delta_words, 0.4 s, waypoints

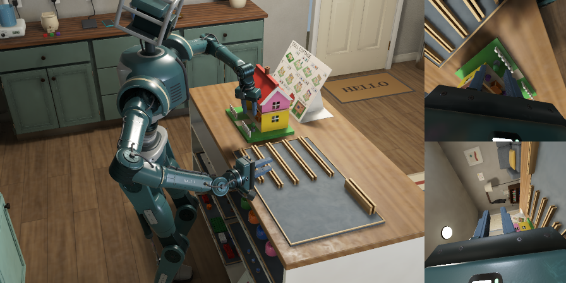R 165 938 1318, 83 1 55, -1 100 0, 24. L 147 1070 1923, 11 99 4, -83 7 55, 40. Base. Camera 1213, -1 54 84, 100 2 0

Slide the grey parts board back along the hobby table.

L right 17 up 21 near 29 tipnear 3 ccw 28 tipleft 1
